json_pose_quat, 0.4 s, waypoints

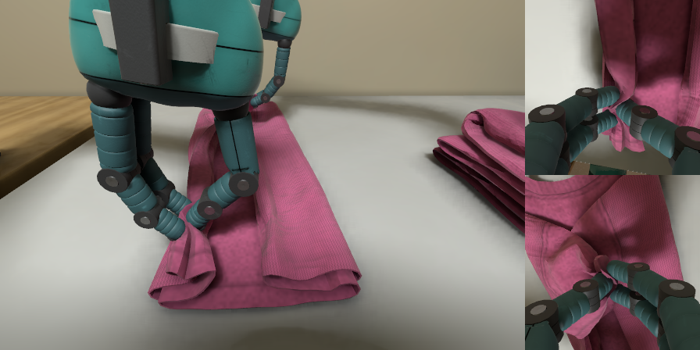R 578 13 59, 8 20 -98, -16 -96 -21, 0, tips 0 -8 146, 12 3 147, -12 4 147. L 313 62 40, -4 16 -99, 0 -99 -16, 0, tips 0 11 144, 12 -2 146, -12 -2 146. Base. Head 0 34. Camera 188 0 160, 83 0 -56, 0 -100 0
{"right": {"position": [0.578, 0.013, 0.059], "rotation": [0.104, -0.990, 0.085, -0.030], "gripper": 0.000, "thumb": [0.000, -0.008, 0.146], "index": [0.012, 0.003, 0.147], "middle": [-0.012, 0.004, 0.147]}, "left": {"position": [0.313, 0.062, 0.040], "rotation": [0.079, -0.997, -0.003, 0.020], "gripper": 0.000, "thumb": [0.000, 0.011, 0.144], "index": [0.012, -0.002, 0.146], "middle": [-0.012, -0.002, 0.146]}, "base": [0.000, 0.000, 0.000], "head": [0.001, 0.600]}

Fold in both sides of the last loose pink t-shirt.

{"right": {"position": [0.579, -0.002, 0.045], "rotation": [0.106, -0.988, 0.109, -0.025], "thumb": [0.000, 0.007, 0.139], "index": [0.012, -0.010, 0.141], "middle": [-0.012, -0.007, 0.142]}, "left": {"position": [0.313, 0.056, 0.035], "rotation": [0.078, -0.997, -0.003, 0.020], "thumb": [0.000, -0.016, 0.128], "index": [0.012, 0.019, 0.133], "middle": [-0.012, 0.021, 0.133]}, "base": [0.001, 0.000, 0.000], "head": [0.001, 0.594]}
